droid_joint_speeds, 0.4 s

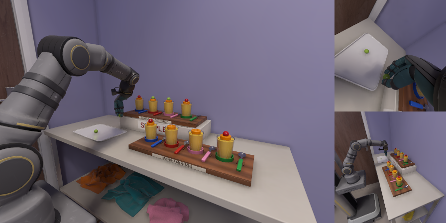R joints -2 28 14 77 29 58 -71, 533 202 103, 1 0 -100, 31 95 0, 12, tips 13 25 105, 20 50 105, 5 51 105. Torso joints 440. Base. Camera -1 -400 283, 84 50 -21, 52 -86 0

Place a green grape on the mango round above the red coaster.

[0.47, -0.27, -0.10, 0.20, 0.16, 0.27, -0.30, 1.00, 0.001, 0.006, -0.001, 0.000, -0.002, -0.001, 0.000, -0.002, -0.001, 0.000, 0.000, 0.000, 0.000]
